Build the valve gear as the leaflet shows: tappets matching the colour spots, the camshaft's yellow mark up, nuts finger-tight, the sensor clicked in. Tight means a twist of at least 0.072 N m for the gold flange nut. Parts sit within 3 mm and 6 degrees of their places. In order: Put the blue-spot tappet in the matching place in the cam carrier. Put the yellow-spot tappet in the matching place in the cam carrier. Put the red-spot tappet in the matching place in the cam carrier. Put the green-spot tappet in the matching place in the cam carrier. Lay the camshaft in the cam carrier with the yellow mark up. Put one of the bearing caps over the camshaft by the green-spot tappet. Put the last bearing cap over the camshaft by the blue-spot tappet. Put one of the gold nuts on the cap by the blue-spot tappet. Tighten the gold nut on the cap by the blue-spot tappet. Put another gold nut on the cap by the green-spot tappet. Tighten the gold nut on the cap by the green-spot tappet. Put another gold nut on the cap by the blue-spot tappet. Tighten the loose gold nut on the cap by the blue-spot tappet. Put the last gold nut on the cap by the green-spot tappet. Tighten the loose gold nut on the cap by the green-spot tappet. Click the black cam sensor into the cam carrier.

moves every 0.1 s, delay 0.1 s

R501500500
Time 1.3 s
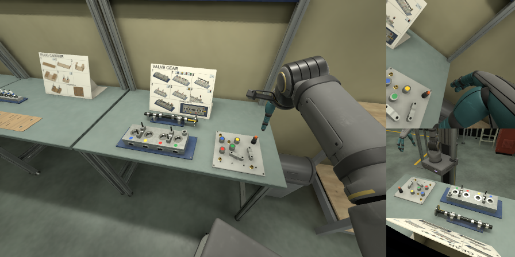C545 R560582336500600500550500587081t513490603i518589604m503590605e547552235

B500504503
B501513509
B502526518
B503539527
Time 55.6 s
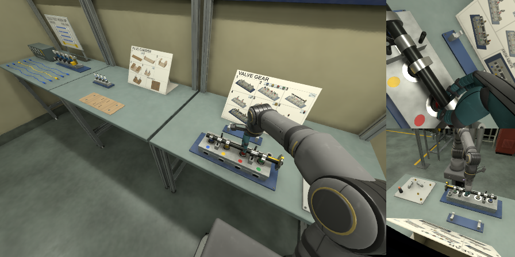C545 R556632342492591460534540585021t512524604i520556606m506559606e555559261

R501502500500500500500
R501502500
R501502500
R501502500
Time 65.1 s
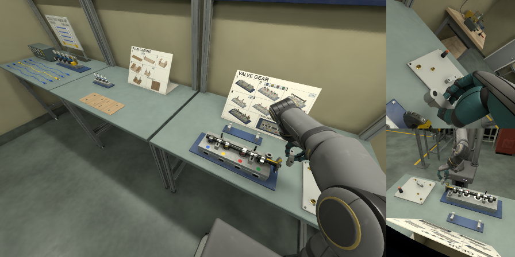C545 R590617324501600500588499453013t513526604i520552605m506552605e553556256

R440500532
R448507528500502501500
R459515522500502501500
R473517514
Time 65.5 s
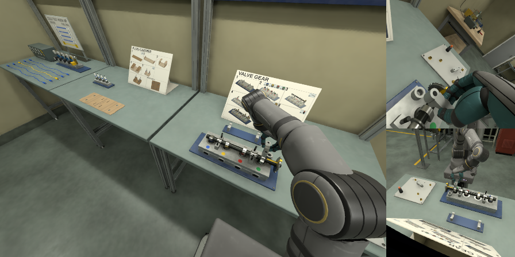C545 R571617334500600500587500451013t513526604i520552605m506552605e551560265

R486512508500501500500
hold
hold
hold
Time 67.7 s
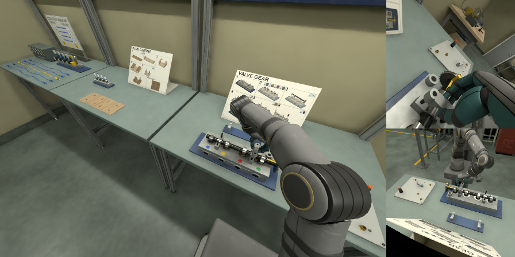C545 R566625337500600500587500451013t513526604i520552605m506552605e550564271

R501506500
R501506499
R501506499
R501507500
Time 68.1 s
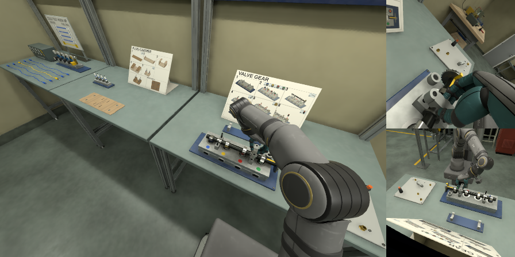C545 R566627337500600500587500451013t513526604i520552605m506552605e550564271

R501505500
hold
hold
hold
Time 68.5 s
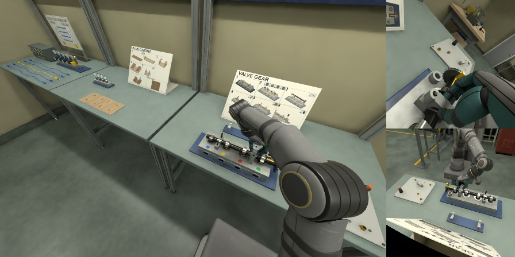C545 R566629337500600500587500451013t513526604i520552605m506552605e550564272

R501501500t501511497i499496498m499493497
Rt500504499i500498499m499498499
Rt500499500i500501500m500501500
Rt500499500i500501500m500501500
Rt500499500i500502500m501502500
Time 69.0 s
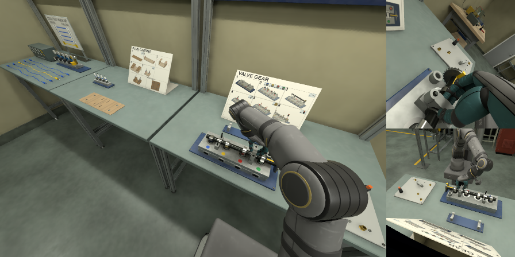C545 R566629337500600500587500451015t513525604i520553605m506553605e550564272

Rt500498500i500503500m500503500
Rt500496500i500505500m500507500
hold
Rm499504500
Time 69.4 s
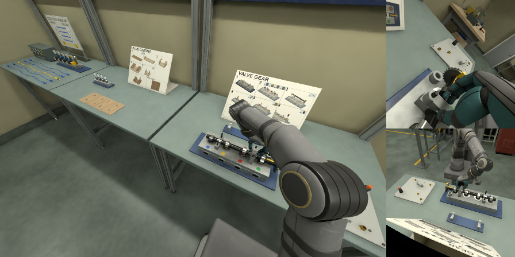C545 R566629337500600500587500451019t512523604i520555605m506555605e550564272

R504496499500499501500m499501500
R509487499500497501500t500499500
R522480499500493500500
R537477497500487500500
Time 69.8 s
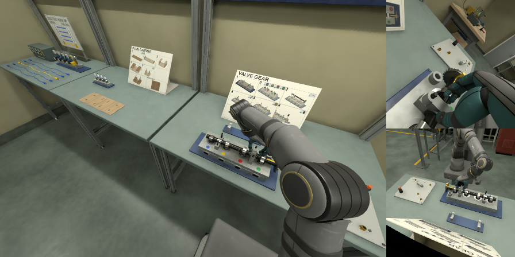C545 R566628337500600500588500452026t512520604i520559605m505560605e551564271

R551481494500481500500t500498500i500501500
R560486489500477500500
R564491484500475500500
R566495480500475500500
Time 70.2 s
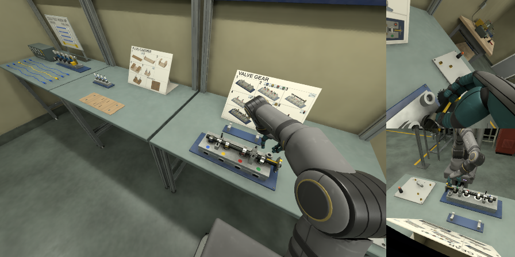C545 R577622336499600500593500465028t512519604i520559605m505560605e553560264

R565499475500475500500
R563502471501475500500
R560505467501474500500
R557507464501474500500
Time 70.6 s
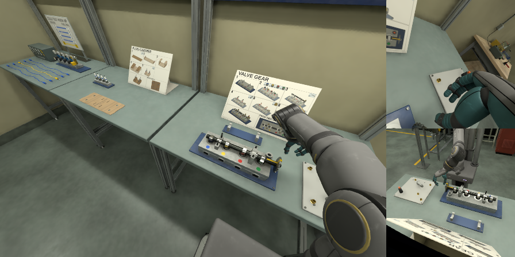C545 R601621328499600499600501495029t512518604i520560605m505560605e555555253

R555510460500474499500
R552512457500475499500
R549515454500475500500
R545517452500475500500
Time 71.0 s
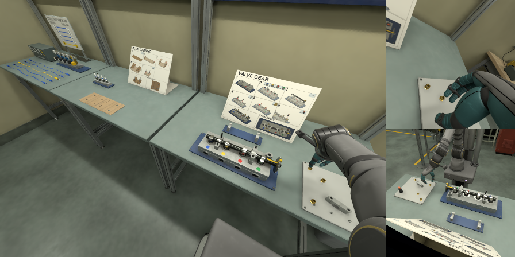C545 R616624318499600500598501521029t512518604i520560605m505560605e554553244

R540520451501475500500
R535524451501475500500
R530526455501477499500
R523529463500481498500
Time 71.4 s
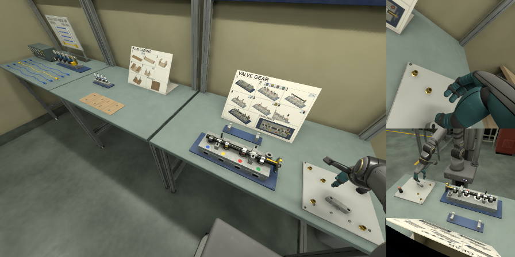C545 R631631300498600500587501550029t512518604i520560605m505560605e554553240

R515526474500486498500
R508518486500491499500
hold
R501502499
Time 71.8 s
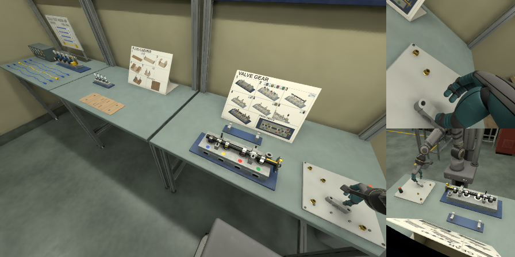C545 R637639290500600500577500564029t512518604i520560605m505560605e558553241

hold
hold
R499511500
R499521500t500503500i500499500m500497500
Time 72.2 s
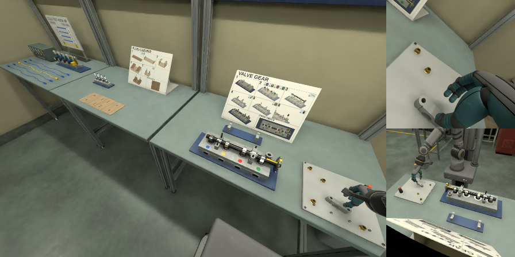C545 R637639290500600500576500566029t512518604i520560605m505560605e558554241

R499527500t500505500i500496500m500495500
R500525500m500495500
R500516500t500504500i500496500m500495500
Rt500504500i500496500m500495500
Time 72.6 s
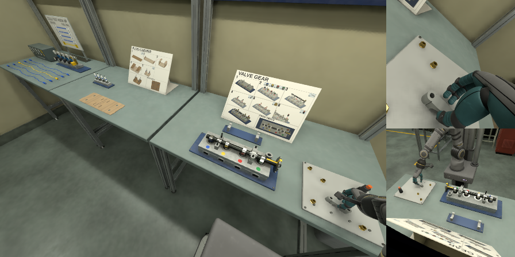C545 R637647290500600500575500566021t512523604i520556605m505555605e561554242

Rm500495500
Rt500504500i500496500m500499500
Rt500499500i500496500
Rt500501500i500501500m500498499
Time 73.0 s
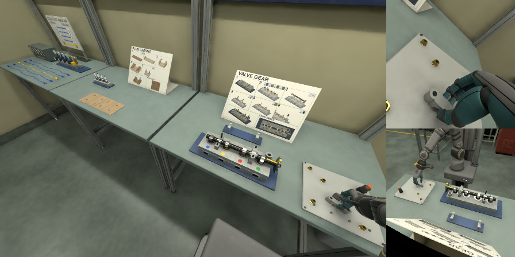C545 R637648290500600500576500566016t512524605i520553605m505552606e563555243

Rt501507498i499499499m500495498
Rt502514496i499496498m500492497
Rt502517494i499493498m500491496
Rt501516495
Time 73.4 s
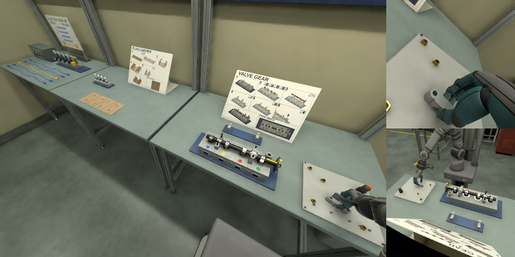C545 R637648290500600500576500566014t513525604i520553605m505551605e562555243

hold
hold
R500500501
hold
hold
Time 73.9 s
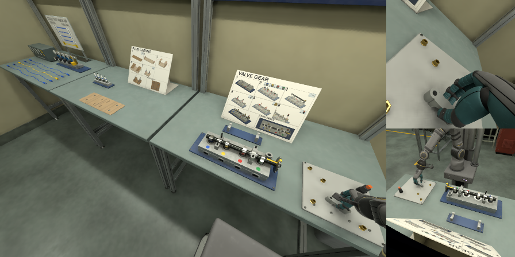C545 R637648290500600500576500566013t513526604i520552605m506551605e562555243

R500500501
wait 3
R498490502500498500500
R494479504500495500500
R485468510500489500500
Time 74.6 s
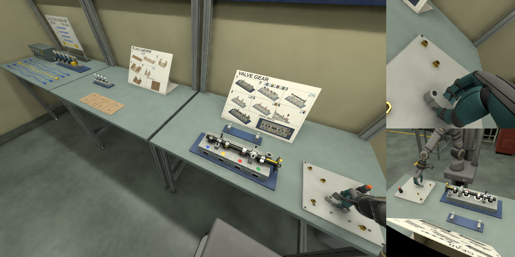C545 R637648290500600500575500566013t513526604i520552605m506551605e562555243

R476462515500484500500
R466461521500479500500
R460462525500476500500
R456466528499475501500
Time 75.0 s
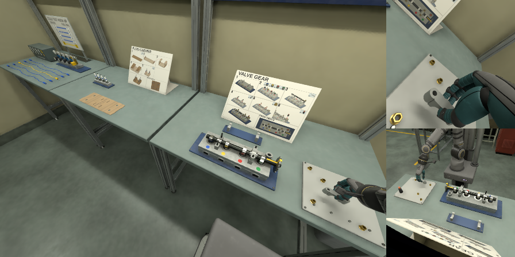C545 R629636295500600500562500578013t513526604i520552605m506551605e555553239

R454470530500475501500
R452473530500475501500
R451475531500475500500
R450477531500475500500
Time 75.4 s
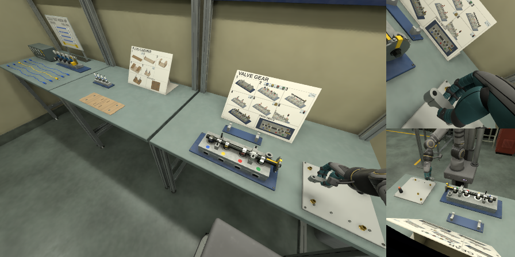C545 R614626305500600500538500592013t513526604i520552605m506551605e549552235

R450478532500475501500
R450480532500475501500
R449481532500475501500
R449483532500475501500
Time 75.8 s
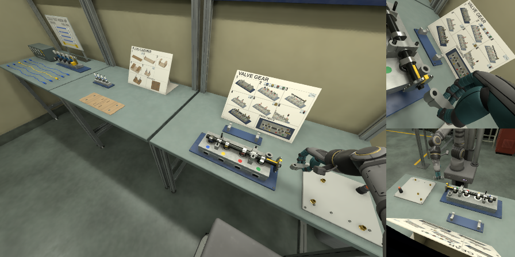C545 R598619315500600499512501599013t513526604i520552605m506551605e546552234

R449484532500475501500
R449486533500475501500
R449487533501475500500
R448489533501475500500
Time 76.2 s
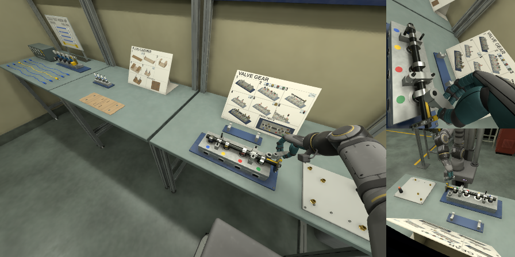C545 R581614326500600499484501599013t513526604i520552605m506551605e547552235

R448490533501475501500
R448491533500475501500
R447493533500475501500
R447495533500476500500
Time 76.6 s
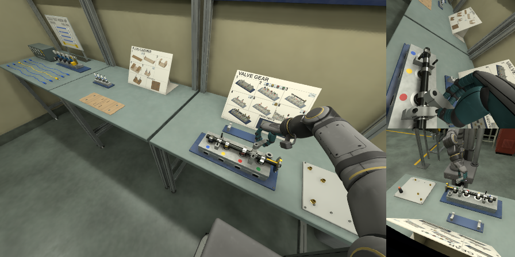C545 R564611336500600499457501590013t513526604i520552605m506551605e550553241

R447498533501476500500
R447501533501476501500
R448505533501475501500
R450511532500475501500
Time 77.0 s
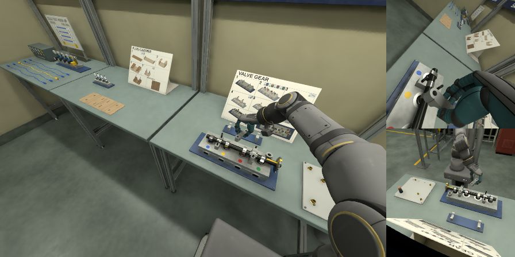C545 R549610346501600499437501578013t513526604i520552605m506551605e553555251

R454518529500476500500
R463526523500479501500
R475529515501483501500
R487523508
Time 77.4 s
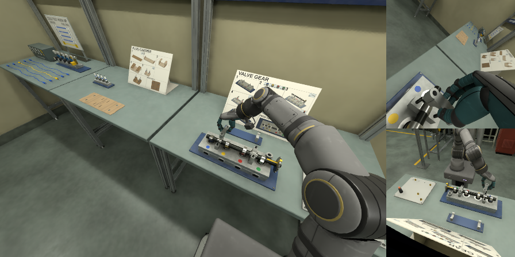C545 R534615356500600499419501558013t513526604i520552605m506551605e556561265

R495513503
hold
hold
hold
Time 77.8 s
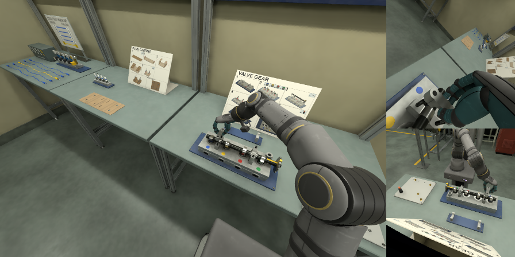C545 R530621358500600500414500550013t513526604i520552605m506551605e557564270

hold
hold
hold
R502499499
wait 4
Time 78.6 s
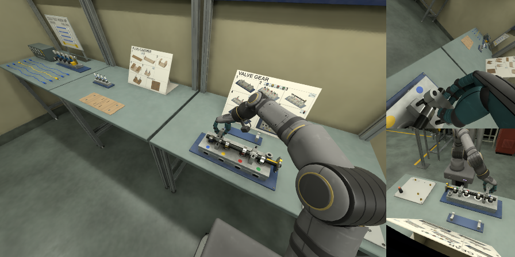C545 R531621358500600500414500551013t513526604i520552605m506551605e557563270

R501500499500498500500
R502502499500497499500
R502504499500496499500
R502506499
R501506499
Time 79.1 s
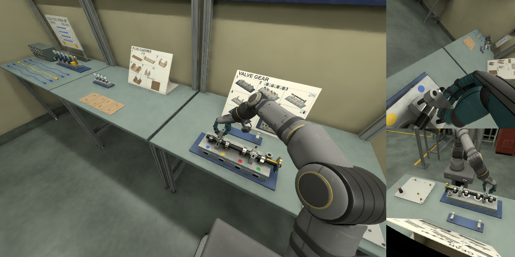C545 R531622357500600500412501548013t513526604i520552605m506551605e557564270

R501507500t500515495m499492497
R501507500
R501507500
R501507499
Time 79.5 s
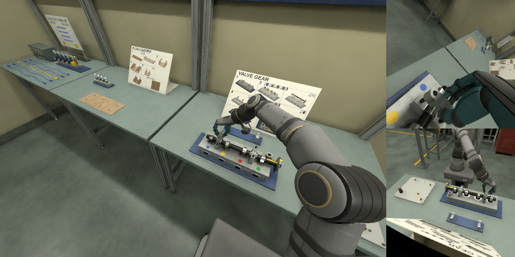C545 R531624357501600500412501547013t513526604i520552605m506551605e557564271

R501506499
R501506500
R501506500
R501507500
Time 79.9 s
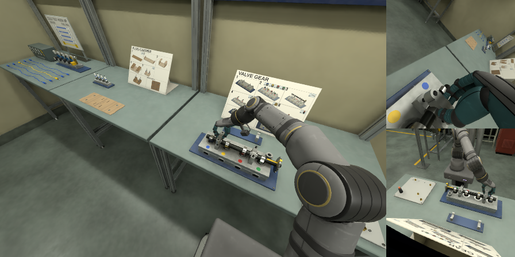C545 R531627357500600500412501547013t512526604i520552605m506551606e558564271

R501507500
R501507500
R501506500
R501505500
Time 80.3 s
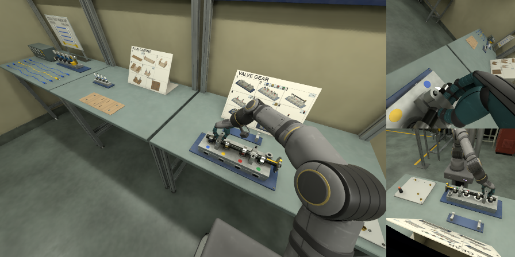C545 R531629357501600500412501547013t512526604i520552605m506551606e558565271

hold
hold
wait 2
R501501500t501508498i500497499m499496498
Rt501500500i500499500m500499500
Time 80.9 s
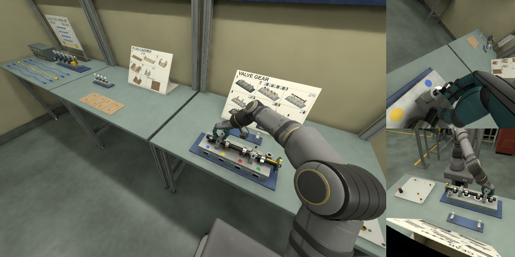C545 R531630357501600500412501547013t512526604i520552605m506551606e558565272

Rt500499500i500501500m500501500
Rt499499500i500502500m500502500
Rt499498500i500503500m500503500
Rt499497500i500503500m500503500
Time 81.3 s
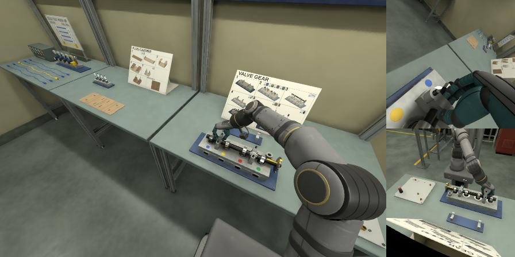C545 R531630357501600500412501547016t513524604i521553605m506553606e558565272

Rt499494500i500505500m500506500
Rt500493500i500503500
R501497499t500494500
R501490499t500495500i499501500
